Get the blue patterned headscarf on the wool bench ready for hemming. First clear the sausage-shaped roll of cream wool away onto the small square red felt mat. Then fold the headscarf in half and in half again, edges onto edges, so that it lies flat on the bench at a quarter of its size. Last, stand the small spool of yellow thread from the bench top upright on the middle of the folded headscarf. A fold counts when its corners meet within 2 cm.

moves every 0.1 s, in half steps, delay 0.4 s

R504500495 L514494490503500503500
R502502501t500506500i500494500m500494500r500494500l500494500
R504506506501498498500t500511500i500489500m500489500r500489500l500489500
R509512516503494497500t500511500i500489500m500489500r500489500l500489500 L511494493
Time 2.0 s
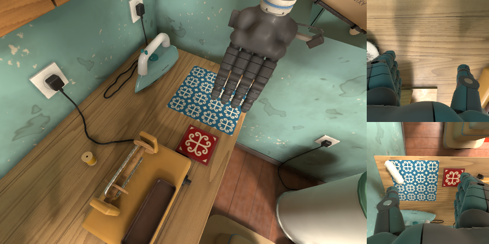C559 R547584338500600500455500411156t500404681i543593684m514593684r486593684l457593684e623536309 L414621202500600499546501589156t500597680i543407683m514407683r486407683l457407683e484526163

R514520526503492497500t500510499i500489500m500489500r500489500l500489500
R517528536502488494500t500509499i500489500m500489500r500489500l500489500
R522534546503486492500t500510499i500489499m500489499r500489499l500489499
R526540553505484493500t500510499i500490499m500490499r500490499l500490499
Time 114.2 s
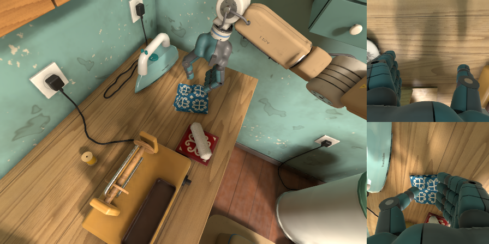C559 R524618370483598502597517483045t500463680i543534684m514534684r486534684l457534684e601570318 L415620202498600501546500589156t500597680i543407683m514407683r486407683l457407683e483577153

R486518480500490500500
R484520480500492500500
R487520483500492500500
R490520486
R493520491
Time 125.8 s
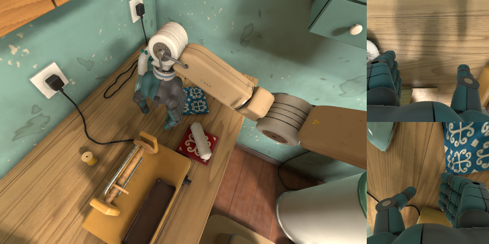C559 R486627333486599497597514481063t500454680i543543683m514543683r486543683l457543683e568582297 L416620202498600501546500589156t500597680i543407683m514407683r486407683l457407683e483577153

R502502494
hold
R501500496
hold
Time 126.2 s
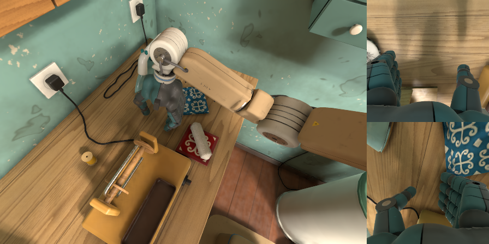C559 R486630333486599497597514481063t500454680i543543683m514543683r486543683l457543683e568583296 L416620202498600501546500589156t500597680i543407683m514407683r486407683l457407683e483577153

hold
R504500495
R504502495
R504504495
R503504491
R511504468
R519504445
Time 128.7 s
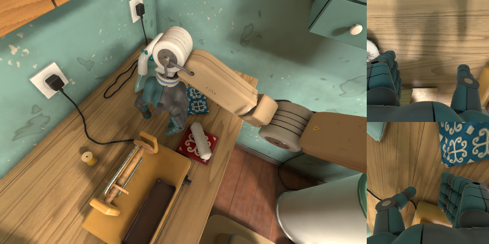C559 R488623327485599497597514481063t500454680i543543683m514543683r486543683l457543683e570585295 L416620202498600501546500589156t500597680i543407683m514407683r486407683l457407683e483577153

hold
hold
hold
hold
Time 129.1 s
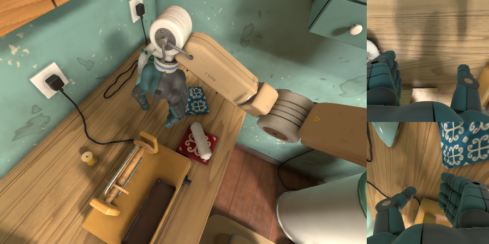C559 R487616330486599497597514481063t500454680i543543683m514543683r486543683l457543683e568581298 L416620202498600501546500589156t500597680i543407683m514407683r486407683l457407683e483577153

R502500494
hold
R500502494
hold
R501500496
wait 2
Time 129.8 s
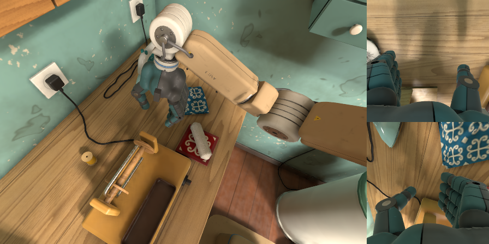C559 R487615330485599497597514481063t500454680i543543683m514543683r486543683l457543683e568581299 L416620202498600501546500589156t500597680i543407683m514407683r486407683l457407683e483577153

R502506501
R502514505500496500500
R504526514500494500500
R504534518502492501500
R505538516502492501500
R504534512
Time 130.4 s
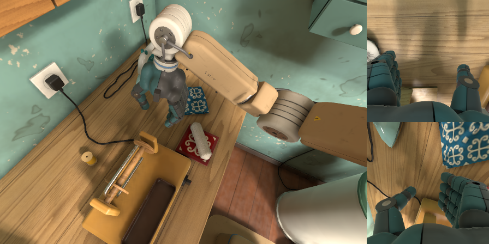C559 R487616330485599497597514481063t500454680i543543683m514543683r486543683l457543683e568581298 L416620202498600501546500589156t500597680i543407683m514407683r486407683l457407683e483577153

R503528503500498500500
R501522496
R501518492
R501514492
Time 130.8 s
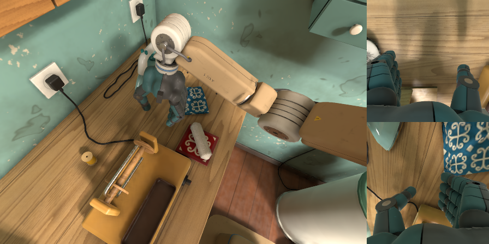C559 R487623335486599497598514487063t500454680i543543683m514543683r486543683l457543683e568581299 L416620202498600501546500589156t500597680i543407683m514407683r486407683l457407683e483577153

R501510492
hold
R502502494
hold
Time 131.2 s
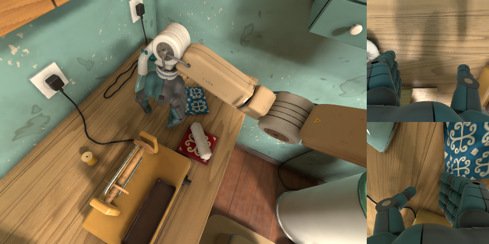C559 R487629335486599496598513488063t500454680i543543683m514543683r486543683l457543683e569582298 L416620202498600501546500589156t500597680i543407683m514407683r486407683l457407683e483577153

hold
hold
hold
R501502496
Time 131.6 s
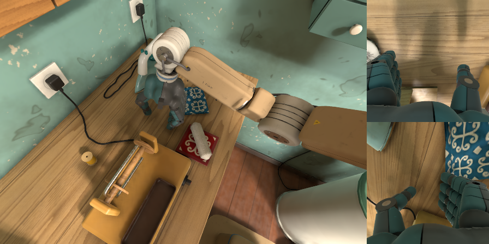C559 R487630335486599496598514488063t500454680i543543683m514543683r486543683l457543683e569583297 L416620202498600501546500589156t500597680i543407683m514407683r486407683l457407683e483577153

R501504496
hold
R507504479
R518502449
R520502443
R511504468
hold
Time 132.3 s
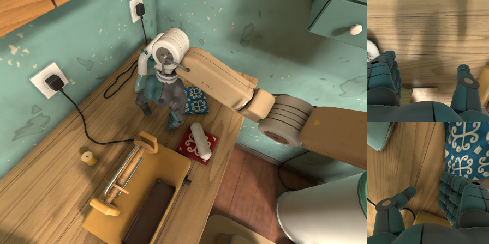C559 R487630334486599497598514488063t500454680i543543683m514543683r486543683l457543683e569583297 L416620201498600501546500589156t500597680i543407683m514407683r486407683l457407683e483577153

R501504496
hold
hold
R502500494
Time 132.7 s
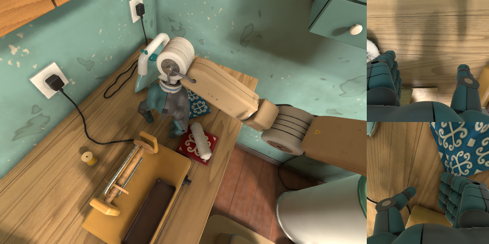C559 R490631327486599497598514488063t500454680i543543683m514543683r486543683l457543683e572589294 L416620201498600501546500589156t500597680i543407683m514407683r486407683l457407683e483577153

R501496496
R501486496
R501476498
R499466502
R498458506
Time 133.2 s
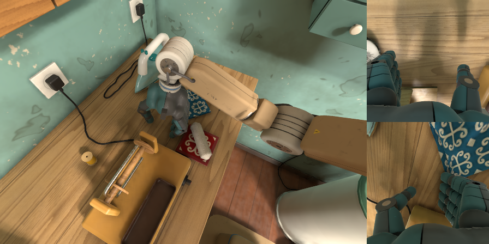C559 R490631327486599497598513488063t500454680i543543683m514543683r486543683l457543683e572588294 L416620202498600501546500589156t500597680i543407683m514407683r486407683l457407683e483577153

R497454508
R497456508
R498464506
R499478502
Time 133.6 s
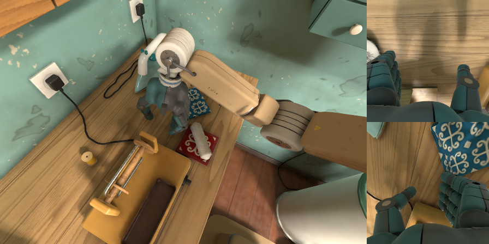C559 R490625328486599497598514488063t500454680i543543683m514543683r486543683l457543683e572587295 L416620202498600501546500589156t500597680i543407683m514407683r486407683l457407683e483577153

R500490500
hold
hold
hold
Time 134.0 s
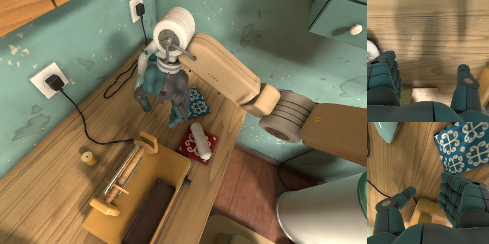C559 R489617329486599496598514488063t500454680i543543683m514543683r486543683l457543683e569582299 L416620202498600501546500589156t500597680i543407683m514407683r486407683l457407683e483577153

R498498495502496501500t500500501i500499500
R489496494504490501500t500505500i500498500m500498500r500498500l500498500
R479492493503484503500t500502500
R474490491503480503500t500504500
R469488491505478504500t500511498i500495499m500495499r500495499l500495499
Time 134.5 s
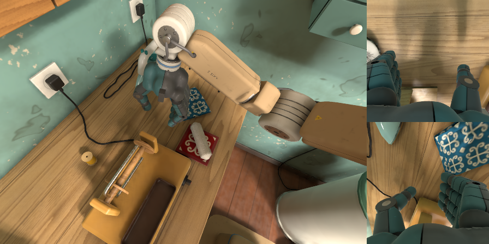C559 R489616330486599496598514488063t500454680i543543683m514543683r486543683l457543683e569581299 L416620202498600501546500589156t500597680i543407683m514407683r486407683l457407683e483577153

R469488491505478504500t500502500i500499500m500499500r500499500l500499500
R479490493503484503500t500508499i500496500m500496500r500496500l500496500
R487494494503490503500t500497500i500500501m500500501r500500501l500500501
hold
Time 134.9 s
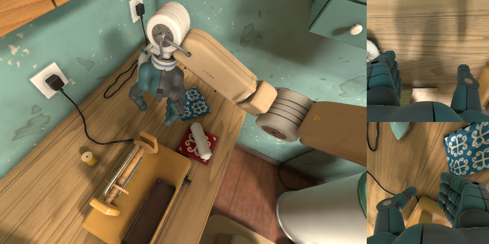C559 R485614329485599497599515499060t500456680i543542684m514542684r486542684l457542684e566579298 L416620202498600501546500589156t500597680i543407683m514407683r486407683l457407683e483577153

R499498496t500496501i500501500m500501500r500501500l500501500
R499498496500500500500
hold
Rt500499500
